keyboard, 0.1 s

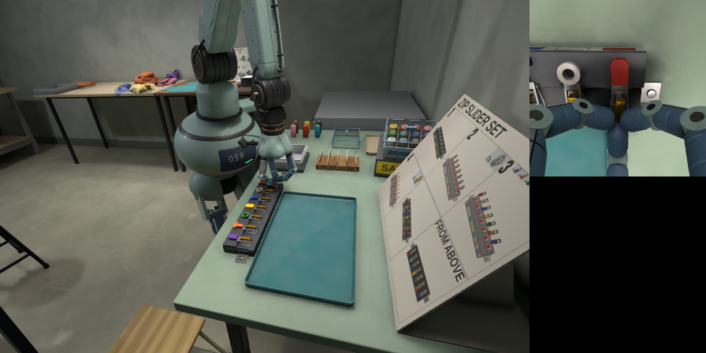R 3 397 692, 0 100 0, 72 0 70, 4, tips 0 -12 133, 8 7 133, -6 4 131. Base. Camera 433, -4 48 88, 100 8 0

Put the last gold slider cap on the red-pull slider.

> f2 q2 x4
